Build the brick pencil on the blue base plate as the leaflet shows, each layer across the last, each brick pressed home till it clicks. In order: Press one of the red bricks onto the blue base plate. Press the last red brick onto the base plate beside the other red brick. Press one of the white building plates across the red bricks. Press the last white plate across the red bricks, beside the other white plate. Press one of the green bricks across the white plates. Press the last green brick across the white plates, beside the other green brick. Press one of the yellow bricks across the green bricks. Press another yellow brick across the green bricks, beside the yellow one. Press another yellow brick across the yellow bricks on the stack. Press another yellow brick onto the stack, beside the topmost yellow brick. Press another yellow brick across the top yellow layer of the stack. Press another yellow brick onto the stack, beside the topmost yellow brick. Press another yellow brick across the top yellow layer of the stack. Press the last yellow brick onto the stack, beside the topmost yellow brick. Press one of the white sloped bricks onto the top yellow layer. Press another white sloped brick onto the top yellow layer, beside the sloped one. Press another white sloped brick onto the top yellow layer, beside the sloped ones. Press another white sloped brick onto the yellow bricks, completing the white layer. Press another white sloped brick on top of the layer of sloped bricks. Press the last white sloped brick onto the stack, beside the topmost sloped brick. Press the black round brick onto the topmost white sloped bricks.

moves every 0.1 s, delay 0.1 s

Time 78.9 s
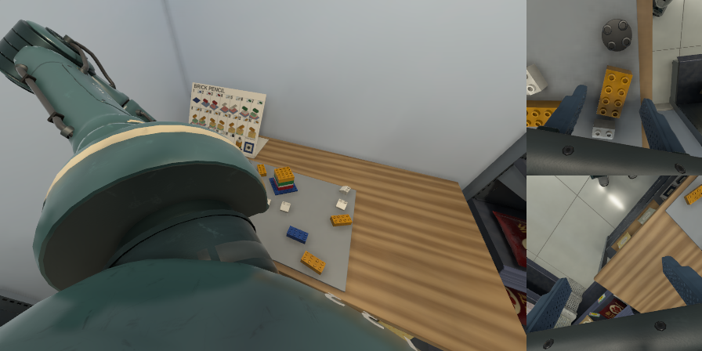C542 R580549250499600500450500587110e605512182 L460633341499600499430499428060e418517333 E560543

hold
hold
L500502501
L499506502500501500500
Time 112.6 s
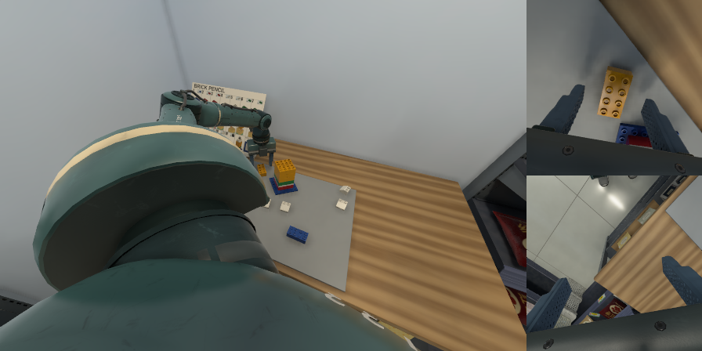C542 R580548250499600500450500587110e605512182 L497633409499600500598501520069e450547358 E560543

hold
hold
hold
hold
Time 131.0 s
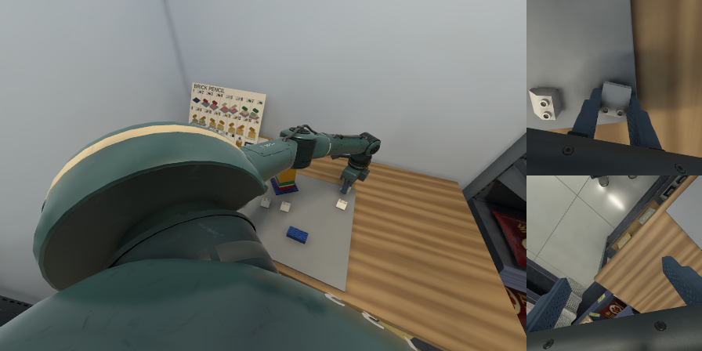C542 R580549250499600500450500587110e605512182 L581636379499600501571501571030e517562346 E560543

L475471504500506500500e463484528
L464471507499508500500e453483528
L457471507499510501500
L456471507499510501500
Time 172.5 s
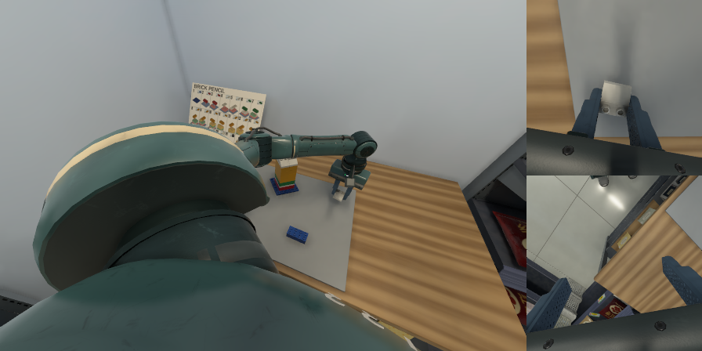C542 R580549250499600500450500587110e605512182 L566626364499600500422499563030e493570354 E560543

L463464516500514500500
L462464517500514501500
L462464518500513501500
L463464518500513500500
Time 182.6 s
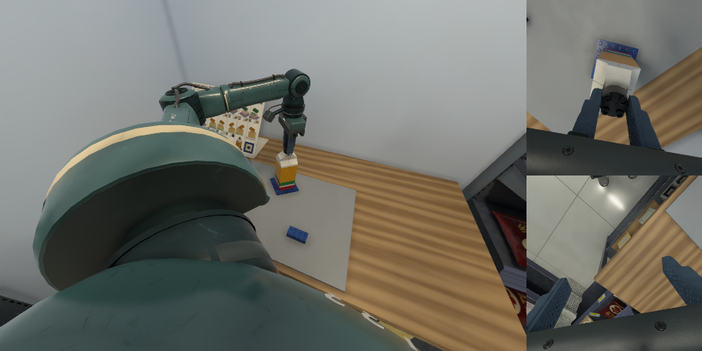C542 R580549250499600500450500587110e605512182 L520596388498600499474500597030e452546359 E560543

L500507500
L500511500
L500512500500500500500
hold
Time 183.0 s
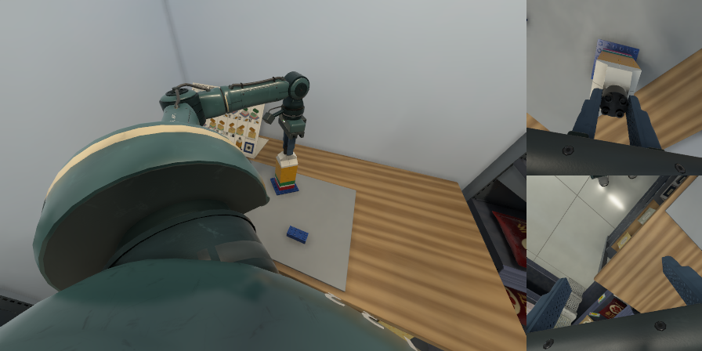C542 R580549250499600500450500587110e605512182 L521598388499600500474500597030e452546359 E560543

L500506500
L500502500
hold
L500501500
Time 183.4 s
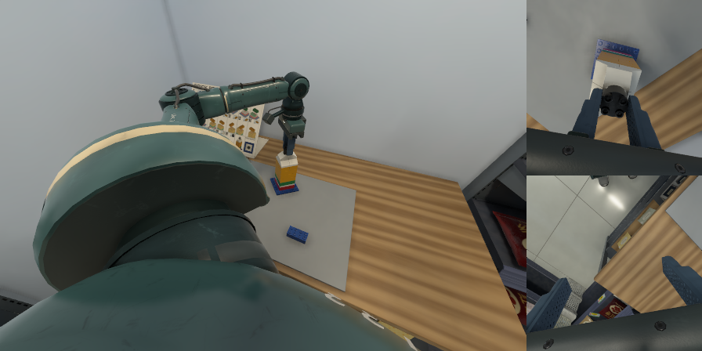C542 R580549250499600500450500587110e605512182 L520597388499600499474500597030e452546359 E560543

hold
hold
L500501500500500500536
hold
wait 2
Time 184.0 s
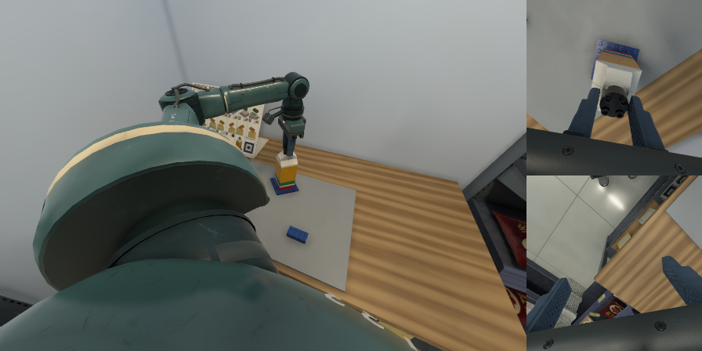C542 R580549250499600500450500587110e605512182 L520598388499600499474500597039e452546359 E560543

hold
hold
hold
hold
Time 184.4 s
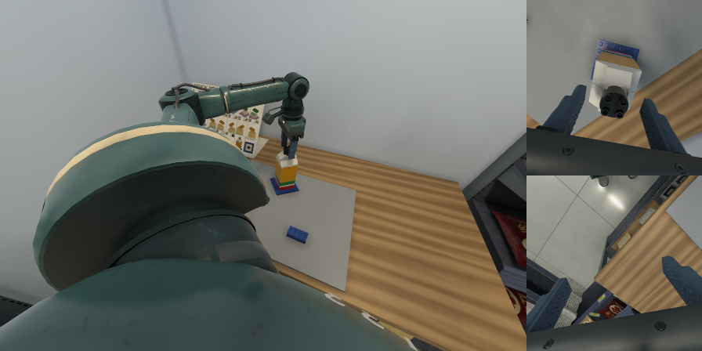C542 R580549250499600500450500587110e605512182 L520598388499600499474500597066e452546359 E560543

L500495500
L500486500
L497479494
L493477484
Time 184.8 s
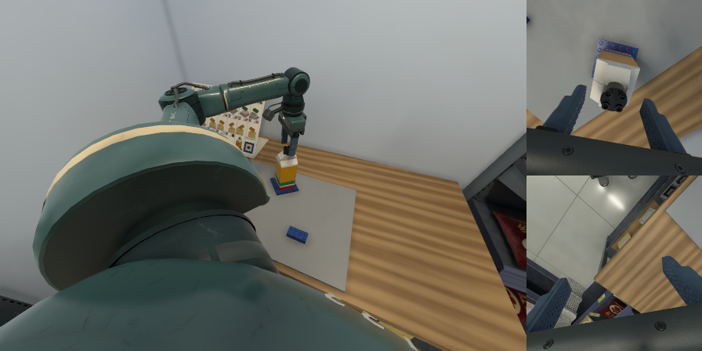C543 R580549250499600500450500587110e605512182 L520594388499600499474500597066e452546359 E560543

L489479475
L486484468
L484486464
L483486463
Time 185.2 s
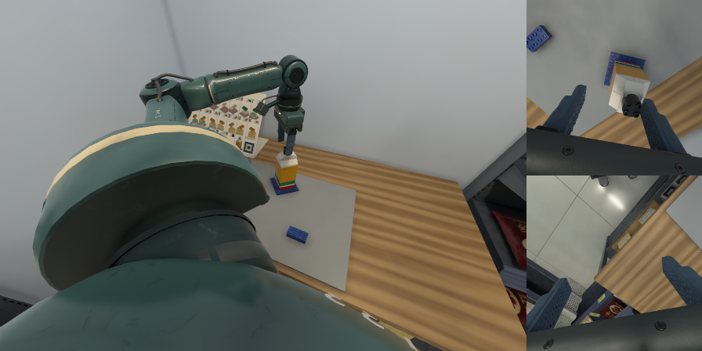C542 R580549250499600500450500587110e605512182 L515585376499600500474500597066e445541357 E560543

L484487464
L486489469
L490492477
L494495485
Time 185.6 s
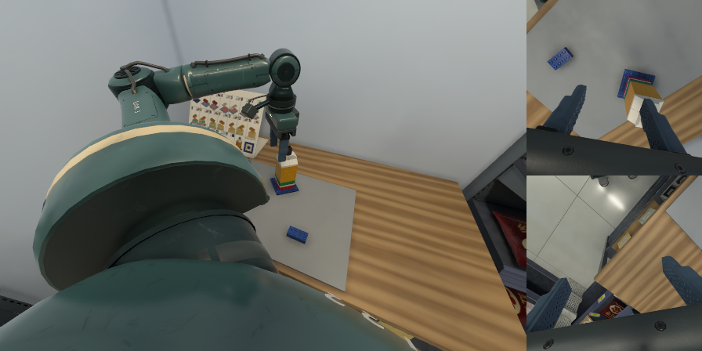C542 R580549250499600500450500587110e605512182 L508579361499600500474500597066e434533351 E560543

L497497492499500501500
hold
L500500499
hold
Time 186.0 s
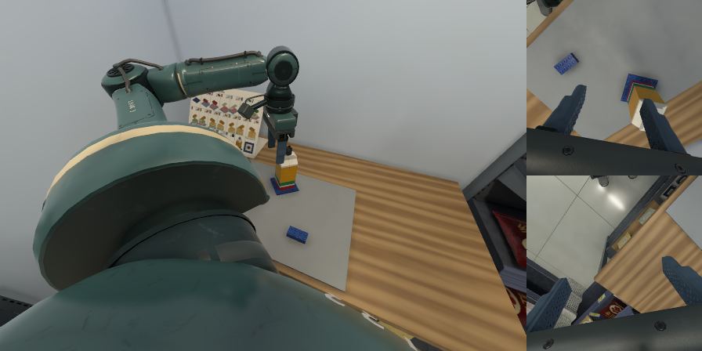C542 R580549250499600500450500587110e605512182 L507578358498600499474500597066e434533351 E560543

hold
hold
hold
hold
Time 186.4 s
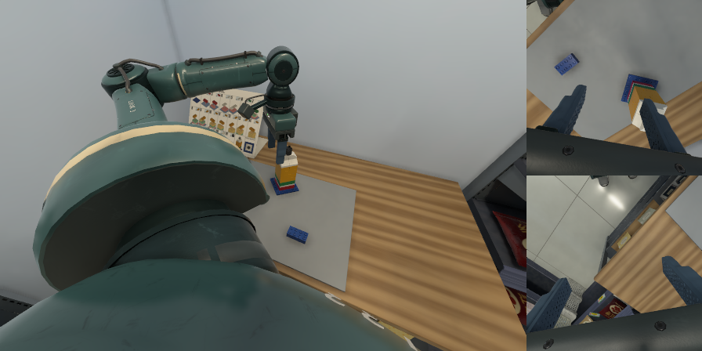C542 R580549250499600500450500587110e605512182 L507578358498600499474500597066e434533351 E560543

hold
hold
hold
hold
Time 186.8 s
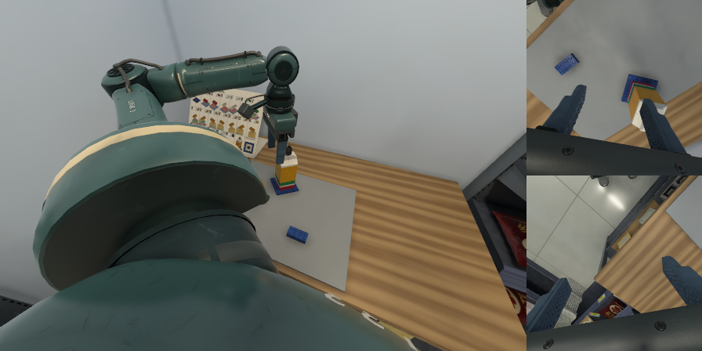C542 R580549250499600500450500587110e605512182 L507578358498600499474500597066e434533351 E560543

done
